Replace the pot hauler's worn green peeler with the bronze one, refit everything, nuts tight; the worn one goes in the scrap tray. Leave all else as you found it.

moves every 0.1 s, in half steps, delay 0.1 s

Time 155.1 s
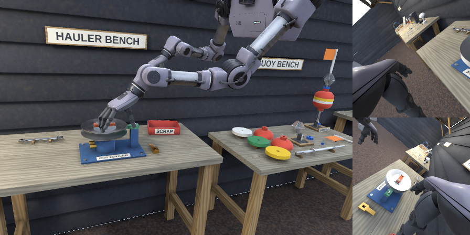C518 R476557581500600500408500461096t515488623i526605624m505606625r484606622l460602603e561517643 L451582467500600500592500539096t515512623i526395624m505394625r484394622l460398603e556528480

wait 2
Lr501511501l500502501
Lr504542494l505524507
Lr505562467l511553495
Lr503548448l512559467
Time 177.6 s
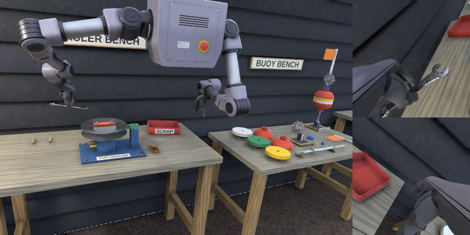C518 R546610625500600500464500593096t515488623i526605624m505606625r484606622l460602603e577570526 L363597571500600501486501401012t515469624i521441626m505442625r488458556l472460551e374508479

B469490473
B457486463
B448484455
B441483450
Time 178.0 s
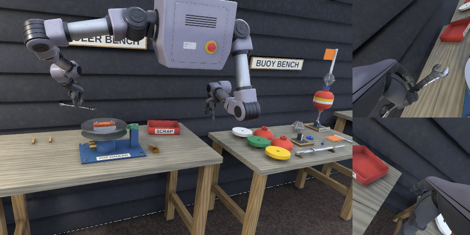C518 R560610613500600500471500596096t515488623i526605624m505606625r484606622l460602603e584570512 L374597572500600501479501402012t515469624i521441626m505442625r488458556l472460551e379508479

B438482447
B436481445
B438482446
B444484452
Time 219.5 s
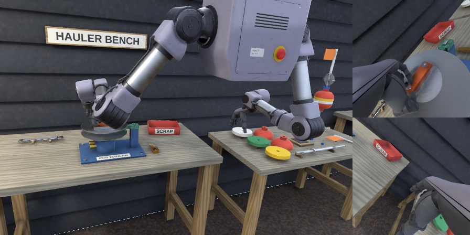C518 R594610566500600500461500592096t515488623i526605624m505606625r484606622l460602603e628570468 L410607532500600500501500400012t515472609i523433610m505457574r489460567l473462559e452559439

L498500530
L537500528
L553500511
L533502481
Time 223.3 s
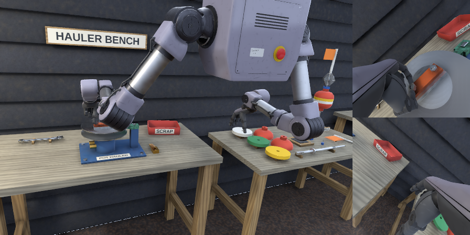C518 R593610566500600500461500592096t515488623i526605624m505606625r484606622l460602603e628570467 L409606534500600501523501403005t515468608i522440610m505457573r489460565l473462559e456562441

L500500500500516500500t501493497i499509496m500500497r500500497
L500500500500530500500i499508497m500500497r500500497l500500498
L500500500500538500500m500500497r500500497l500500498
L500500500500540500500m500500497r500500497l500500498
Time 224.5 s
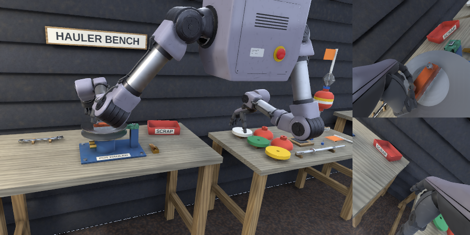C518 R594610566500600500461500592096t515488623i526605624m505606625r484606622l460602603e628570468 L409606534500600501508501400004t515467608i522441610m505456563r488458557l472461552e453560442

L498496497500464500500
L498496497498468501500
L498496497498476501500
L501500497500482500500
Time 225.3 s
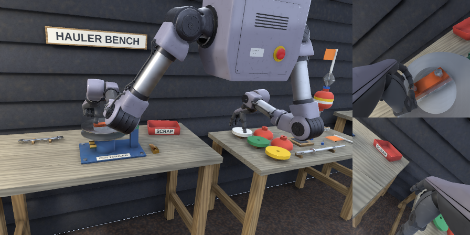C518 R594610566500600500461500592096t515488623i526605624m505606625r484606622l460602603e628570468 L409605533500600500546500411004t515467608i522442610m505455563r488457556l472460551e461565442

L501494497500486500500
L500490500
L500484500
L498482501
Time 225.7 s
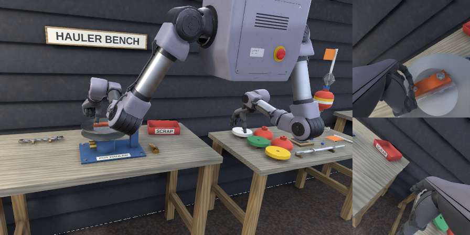C518 R593610566500600500461500592096t515488623i526605624m505606625r484606622l460602603e628570467 L409604533500600500554500416004t515468608i522442609m505455563r488457556l472460551e463566442

L500486500
hold
hold
hold
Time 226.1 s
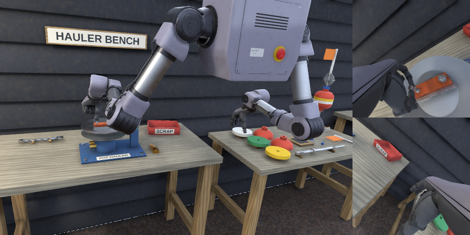C518 R593610566500600500461500592096t515488623i526605624m505606625r484606622l460602603e628570468 L409602533500600500554500416004t515468608i522442609m505455563r488457556l472460551e462565442

L490492478
L481486453500502500500
L469488422500506500500
L464496407500506500500
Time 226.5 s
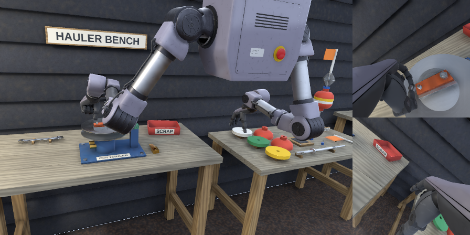C518 R594610566500600500461500592096t515488623i526605624m505606625r484606622l460602603e628570468 L407600529500600500554500416004t515468608i522442609m505455563r488457556l472460551e458562436

L461504399500506500500
L462510401500508500500
L464528407500510500500
L467548416499510498500
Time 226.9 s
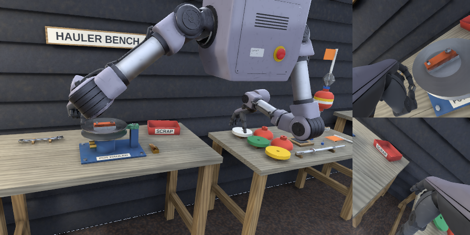C518 R593610566500600500461500592096t515488623i526605624m505606625r484606622l460602603e628570468 L400601509499600500550501413004t515468608i522442609m505455563r488457556l472460551e443540413

L476574437501508497500
L482592454500508500500
L490604473500506500500
L495606484500506500500
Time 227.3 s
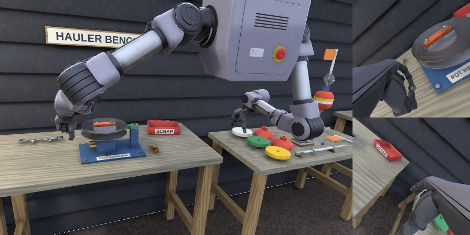C518 R593610566500600500461500592096t515488623i526605624m505606625r484606622l460602603e628570468 L394614495500600500544500410004t515468608i522442609m505455563r488457556l472460551e443536408

L496606491500506500500
L498600494499506503500
L500584496499506503500
L499566498
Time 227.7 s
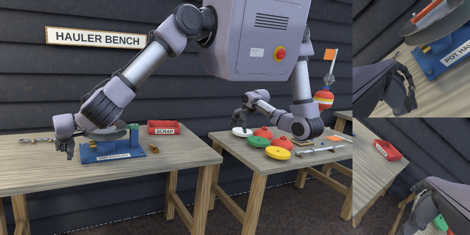C518 R593610566500600500461500592096t515488623i526605624m505606625r484606622l460602603e628570467 L393633492501600500541500409004t515468608i522442609m505455563r488457556l472460551e453552417

L497542499t503493498
L499524498
L502510499
hold
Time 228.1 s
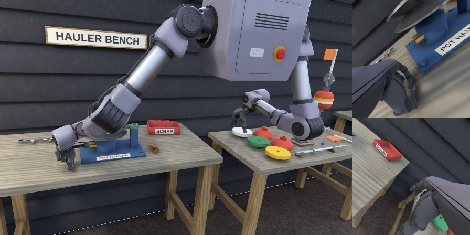C518 R593610566500600500461500592096t515488623i526605624m505606625r484606622l460602603e628570467 L393646492500600500539500408004t515468608i522442609m505455563r488457556l472460551e456558424

hold
hold
Lt501496499i500504498
Lt500500499i500501500
Lt500501500i500499500
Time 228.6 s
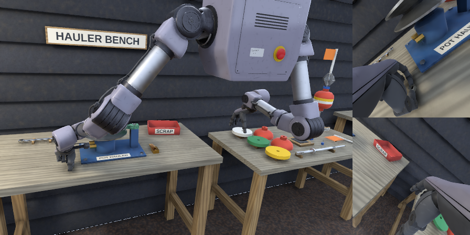C518 R593610566500600500461500592096t515488623i526605624m505606625r484606622l460602603e628570468 L393646492499600500539500408005t516469608i522442609m505455563r488457556l472460551e456558424

hold
Lt500501500i500499500
Li500499500
Lt500505501i500495500m500500501
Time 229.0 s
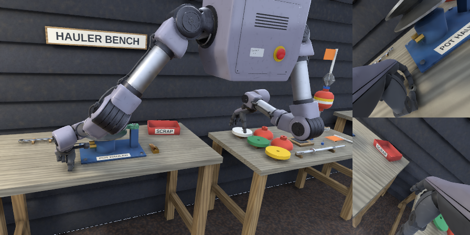C518 R593610566500600500461500592096t515488623i526605624m505606625r484606622l460602603e628570468 L393646492499600500539500408007t515471608i522441610m505455563r488457556l472460551e456558424

Lt500509501i501488499m500501505r500502505l500501504
Lt500511500i501489500m500500506r500501505l501503505
Lt500509500i500494500m500500506r500501505l501502506
Li500499501m500500506r500501505l500501504
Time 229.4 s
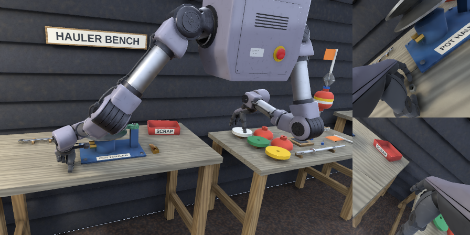C518 R593610566500600500461500592096t515488623i526605624m505606625r484606622l460602603e628570468 L393646492499600500539500408022t515480608i523429609m505456568r488459560l473462555e456558424

Lm500501505r500501505l500500503
Lt500497500l500500502
Li500502499
Lt500493499i499506498m500500498r500500498l500500498
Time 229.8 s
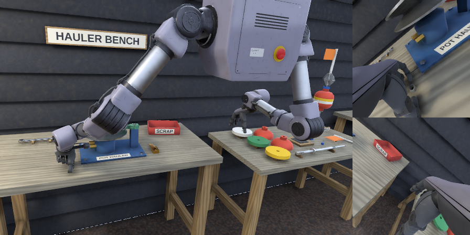C518 R593610566500600500461500592096t515488623i526605624m505606625r484606622l460602603e628570468 L393646492499600500539500408023t515481608i523430610m505457574r489460566l473462559e456558424

Lt500491498i499509497m500500497r500500497
Li500506498m500500497r500500497l500500497
Lt500502501i500494502m500500502r500500502l500500502
Lt500504502
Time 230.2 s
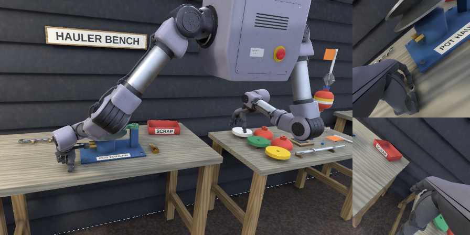C518 R593610566500600500461500592096t515488623i526605624m505606625r484606622l460602603e628570468 L393646492499600500539500408010t516473607i522437607m505457571r489460563l473462557e456558424

hold
Lr500500501
L499494498t500497500i500504500
L499480498t500496500
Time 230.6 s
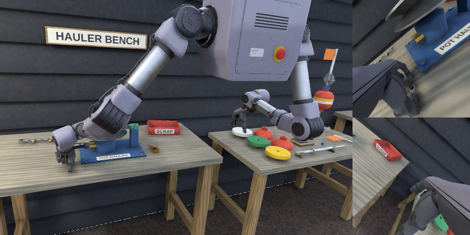C518 R593610566500600500461500592096t515488623i526605624m505606625r484606622l460602603e628570468 L393646492499600500539500408018t515476608i523430610m505457574r489460566l473462559e456558424

L500458500t500499500i500501500
L501436502500504500500t501492497i500507497m500500499r500500499l500500499
L500416504500508500500t500502500i500501500m500500501r500500501l500500501
L503400508500510500500t500500501i500500501r500500501l500500501
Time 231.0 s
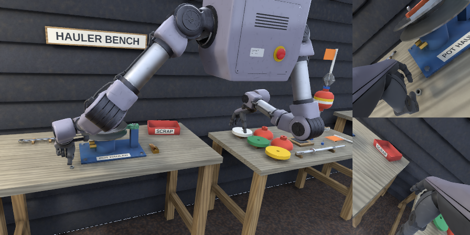C518 R594610566500600500461500592096t515488623i526605624m505606625r484606622l460602603e628570468 L393638492499600500538500408011t516472608i523435609m505457574r489460566l473462559e453554418

L508390512499512498500t500497499i500504499m500500499r500500499l500500499
L511388514501514497500t500501500i500500501m500499500r500500499l500500499
L517394527501514497500t500501501i500499501
L528404544500516500500m500500501r500500501l500500501
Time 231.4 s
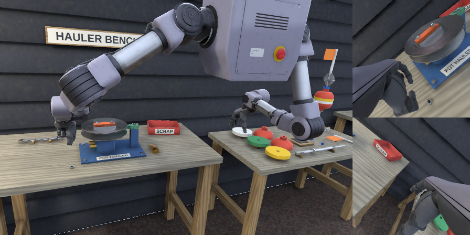C518 R594610566500600500461500592096t515488623i526605624m505606625r484606622l460602603e628570468 L395616494499600500530500405008t516470607i522438608m505457573r489460565l473462559e442535409

L542422561500516500500
L553440578502518499500
L557462585501516497500
L563478593499516498500
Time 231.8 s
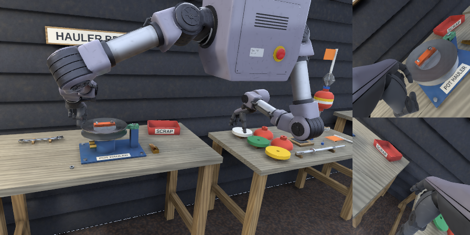C518 R593610566500600500461500592096t515488623i526605624m505606625r484606622l460602603e628570467 L404599508499600500518500402011t516472609i522436610m505456574r489460566l473462560e435524410

L564492595500514500500
L563498597500512500500
L562500596500512500500
L561500591500514500500
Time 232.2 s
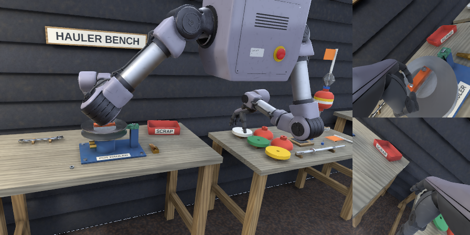C518 R593610566500600500461500592096t515488623i526605624m505606625r484606622l460602603e628571467 L417597528500600500508500400011t516472609i522435610m505456574r489460566l473462560e448552426

L549512573500510500500
L531532544500506500500
L514536517
L502520503
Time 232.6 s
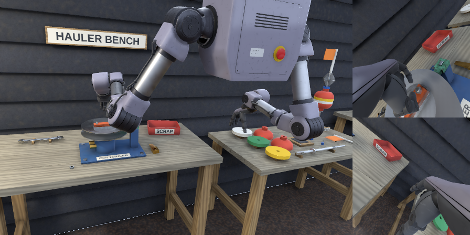C518 R594610566500600500461500592096t515488623i526605624m505606625r484606622l460602603e628570467 L426601541500600500502500400011t516472609i522435610m505456574r489460566l473462560e462566446

hold
hold
hold
hold
hold
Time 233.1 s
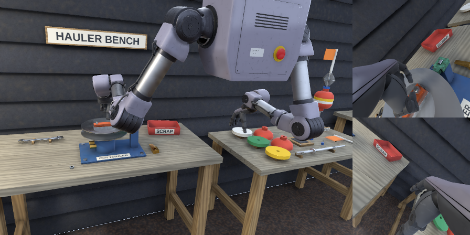C518 R593610566500600500461500592096t515488623i526605624m505606625r484606622l460602603e628570467 L426602541500600500502500400011t516472609i522435610m505456574r489460566l473462560e463567447

hold
L500512500
L499522498
L501526497
L502522496
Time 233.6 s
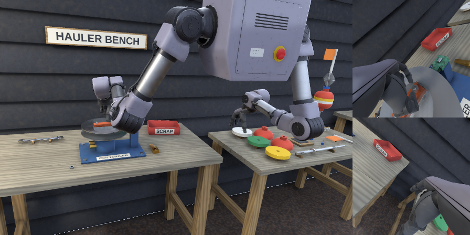C518 R594610566500600500461500592096t515488623i526605624m505606625r484606622l460602603e628570468 L426605541500600500502500400011t516472609i522435610m505456574r489460566l473462560e464567447

L511514491
L514506484
L489502486
L459500496
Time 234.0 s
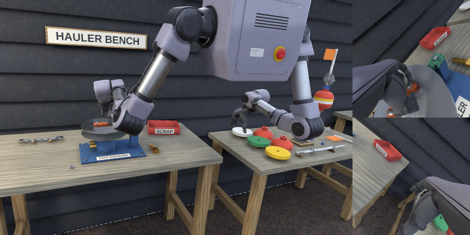C518 R594610566500600500461500592096t515488623i526605624m505606625r484606622l460602603e628570468 L427607539500600500502500400012t516472609i523434610m505456574r489460566l473462560e466568445

L462500515i500502499
L492500529
L536500529
L554500513
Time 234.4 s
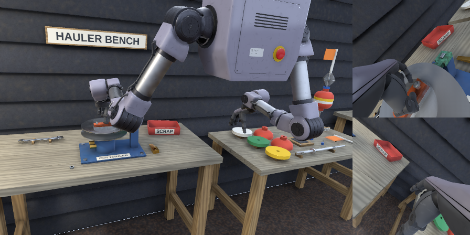C518 R593610566500600500461500592096t515488623i526605624m505606625r484606622l460602603e628570467 L423607542500600500502500400012t516473609i523435609m505456574r489460566l473462560e463567449

L534500483t500499499
L504502466t503496498
L464500471t501498499
L446498490
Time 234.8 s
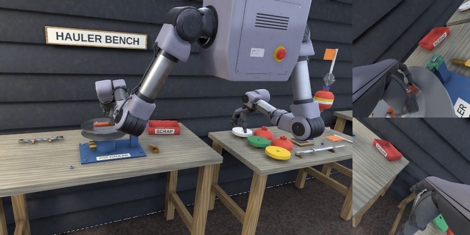C518 R594610566500600500461500592096t515488623i526605624m505606625r484606622l460602603e628570468 L428607539500600500502500400011t516472608i523435609m505456574r489460566l473462560e467568446

L461498518
L496500531
L537502528
L554502510
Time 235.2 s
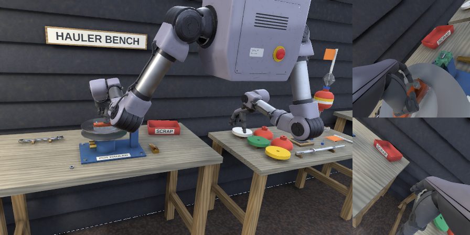C518 R593610566500600500461500592096t515488623i526605624m505606625r484606622l460602603e628570467 L423607542500600500502500400011t516472608i523435609m505456574r489460566l473462560e463567449

L534500483
L505500468
L464500473
L445500488
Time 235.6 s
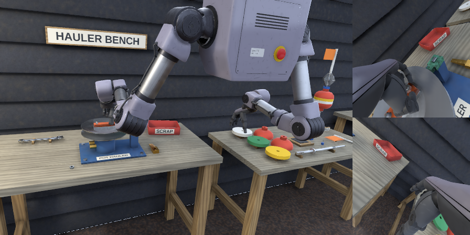C518 R594610566500600500461500592096t515488623i526605624m505606625r484606622l460602603e628570468 L428607539500600500502500400011t516472608i523435609m505456574r489460566l473462560e467568446

L463498517i500502500
L496500531
L537502528
L553502511
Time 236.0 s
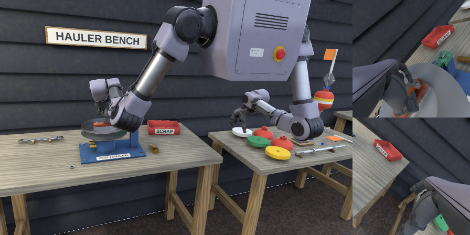C518 R593610566500600500461500592096t515488623i526605624m505606625r484606622l460602603e628570467 L423607542500600500502500400011t516472608i523435610m505456574r489460566l473462560e463567449

L534500483
L505500468
L465498472
L445500488
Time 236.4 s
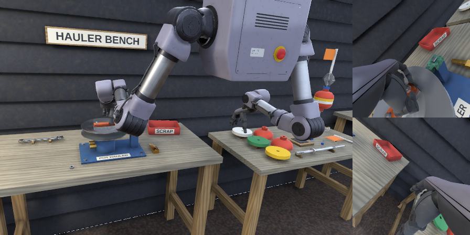C518 R594610566500600500461500592096t515488623i526605624m505606625r484606622l460602603e628570468 L428607539500600500502500400011t516472608i523435610m505456574r489460566l473462560e467568446

L461500518
L496500531
L537500528
L554500510
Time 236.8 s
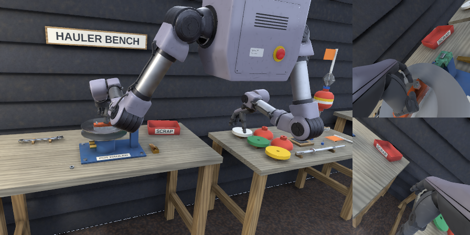C518 R593610566500600500461500592096t515488623i526605624m505606625r484606622l460602603e628570467 L423607543500600500502500400011t516472608i523435610m505456574r489460566l473462560e463567449

L533500481
L505502468
L464500473
L446500490
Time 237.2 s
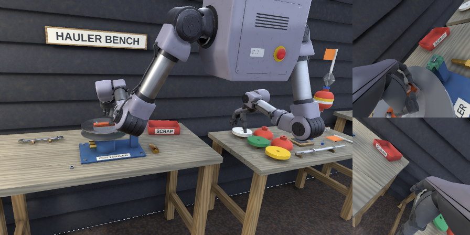C518 R594610566500600500461500592096t515488623i526605624m505606625r484606622l460602603e628570468 L428607539500600500502500400011t516472608i523435610m505456574r489460566l473462560e467568446

L460500516
L495500529
L537500528
L555500512
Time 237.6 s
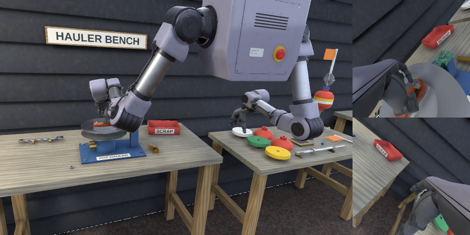C518 R593610566500600500461500592096t515488623i526605624m505606625r484606622l460602603e628570467 L423607542500600500502500400011t516472608i523435610m505456574r489460566l473462560e463567449

L534500483
L504500469
L464500473
L446500490
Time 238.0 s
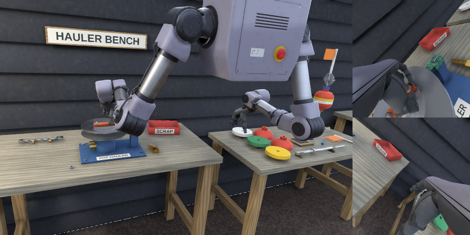C518 R594610566500600500461500592096t515488623i526605624m505606625r484606622l460602603e628570468 L428607539500600500502500400011t516472608i523435610m505456574r489460566l473462560e467568446

L462500515
L495500529
L537500528
L554500510
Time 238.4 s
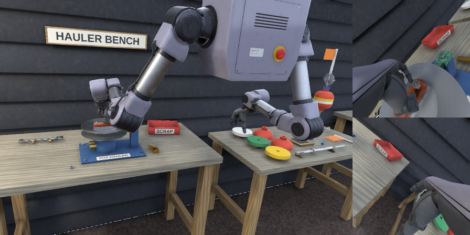C518 R593610566500600500461500592096t515488623i526605624m505606625r484606622l460602603e628570467 L423607542500600500502500400011t516472608i523435610m505456574r489460566l473462560e463567449

L534500483
L504502469
L464500473
L447500489
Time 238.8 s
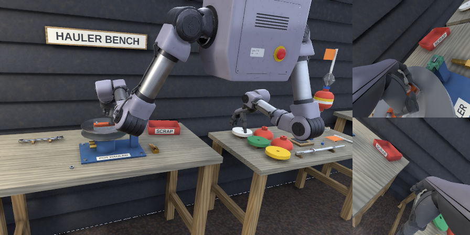C518 R594610566500600500461500592096t515488623i526605624m505606625r484606622l460602603e628570468 L428607539500600500502500400011t516472608i523435610m505456574r489460566l473462560e467568446

L462500515
L495500529
L537500528
L553500511
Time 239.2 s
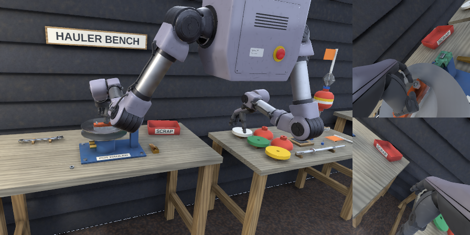C518 R593610566500600500461500592096t515488623i526605624m505606625r484606622l460602603e628570467 L423607542500600500502500400011t516472608i523435610m505456574r489460566l473462560e463567449

L534500483
L504502469
L465500472
L445500488
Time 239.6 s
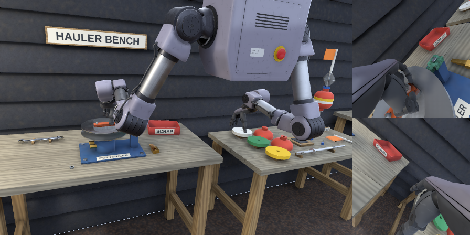C518 R594610566500600500461500592096t515488623i526605624m505606625r484606622l460602603e628570468 L428607539500600500502500400011t516472608i523435610m505456574r489460566l473462560e467568446

L463500517
L496500531
L537500528
L551500512
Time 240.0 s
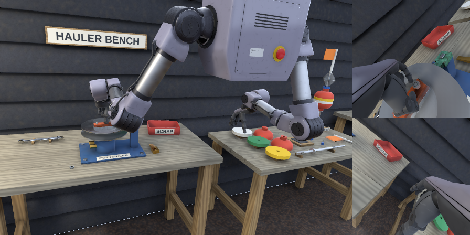C518 R593610566500600500461500592096t515488623i526605624m505606625r484606622l460602603e628570467 L423607543500600500502500400011t516472608i523435610m505456574r489460566l473462560e463567449

L523500492
L493500485
L478500488
L486500493
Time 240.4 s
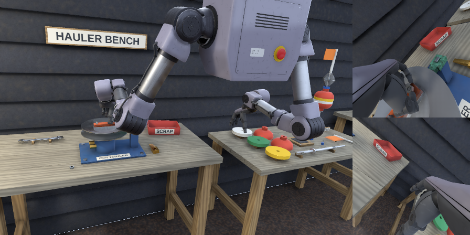C518 R594610566500600500461500592096t515488623i526605624m505606625r484606622l460602603e628570468 L426607541500600500502500400011t516472608i523435610m505456574r489460566l473462560e466568448

hold
hold
hold
hold
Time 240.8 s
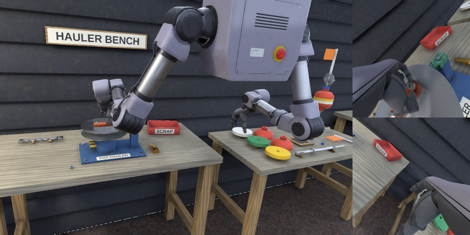C518 R594610566500600500461500592096t515488623i526605624m505606625r484606622l460602603e628570468 L426607541500600500502500400011t516472608i523435610m505456574r489460566l473462560e465568447

hold
L511500491
L514500481
L489502483
L459500496
